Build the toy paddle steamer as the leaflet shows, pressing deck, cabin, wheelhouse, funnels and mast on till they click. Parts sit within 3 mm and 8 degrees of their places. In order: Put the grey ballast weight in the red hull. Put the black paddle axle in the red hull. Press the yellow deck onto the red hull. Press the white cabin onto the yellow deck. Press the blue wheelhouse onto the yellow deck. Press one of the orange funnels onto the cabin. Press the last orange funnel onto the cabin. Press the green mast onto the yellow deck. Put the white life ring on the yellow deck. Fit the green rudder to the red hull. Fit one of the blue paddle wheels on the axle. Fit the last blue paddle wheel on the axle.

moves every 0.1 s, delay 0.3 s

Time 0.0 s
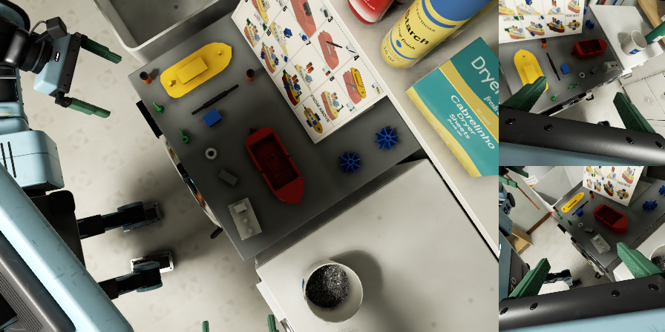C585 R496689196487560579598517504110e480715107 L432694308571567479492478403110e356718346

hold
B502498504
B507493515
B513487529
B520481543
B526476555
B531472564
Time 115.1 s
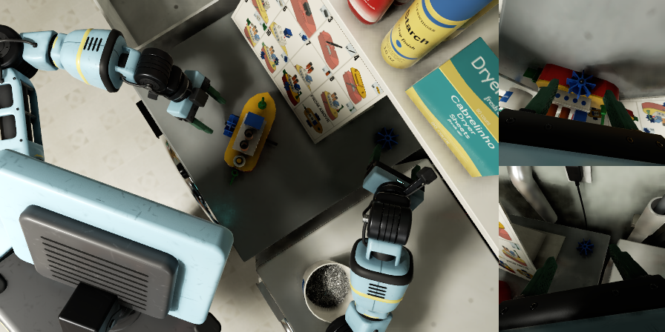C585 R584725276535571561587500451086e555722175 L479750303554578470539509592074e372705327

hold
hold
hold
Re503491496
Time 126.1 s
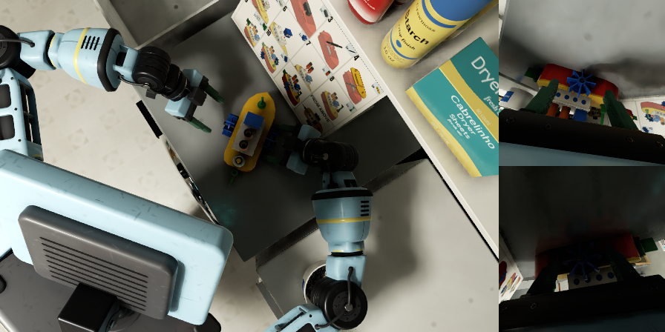C585 R514760289435571527462499408074e547716197 L479749303554578469539509592074e371704327

R516462494
R517457493
R518457492
R517462492
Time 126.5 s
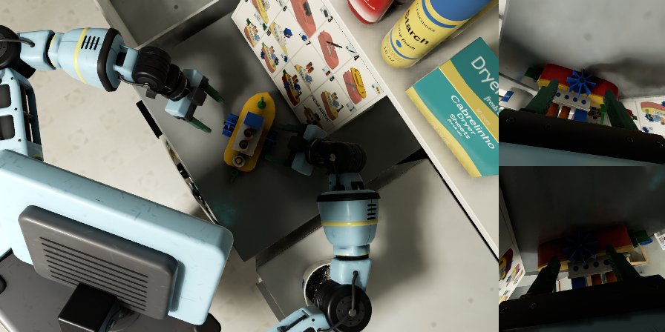C585 R517752287435571527461499408074e548712196 L479749303554578469539509592074e371704327

R515472494
R514485495
R511495496
R506499497
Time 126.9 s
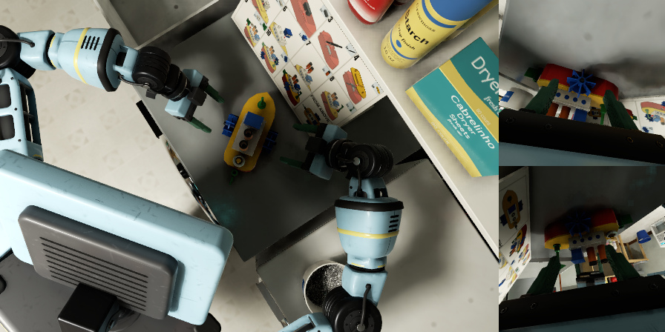C585 R525734284435571527461500408074e550703194 L479749303554578469539509592074e371704327

hold
hold
hold
hold
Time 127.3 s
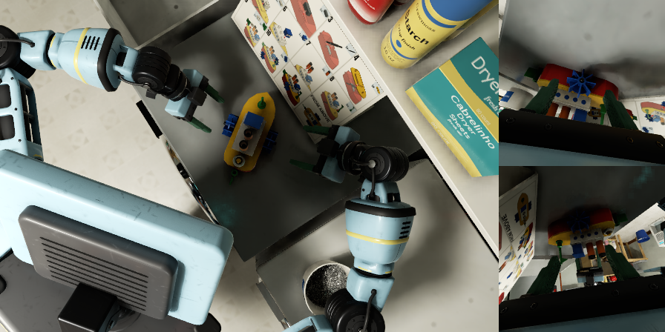C585 R530730282435571527461499408074e551701193 L479749303554578469539509592074e371704327

hold
hold
hold
hold
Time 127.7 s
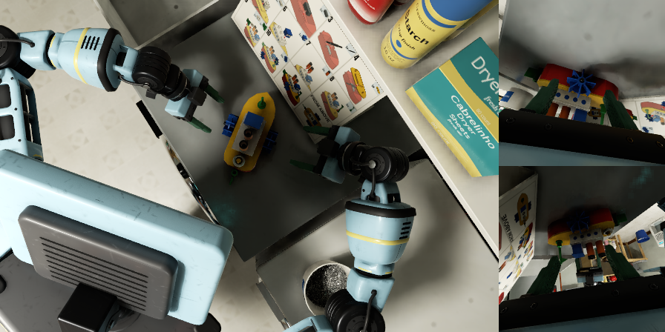C585 R530730282435571527461499408074e551701193 L479749303554578469539509592074e371704327

hold
hold
hold
hold
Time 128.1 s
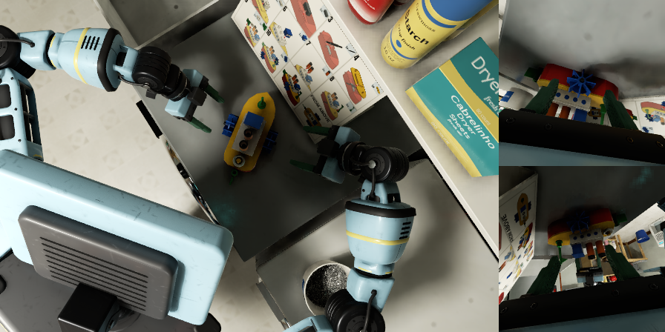C585 R530730282435571527461499408074e551701193 L479749303554578469539509592074e371704327

done
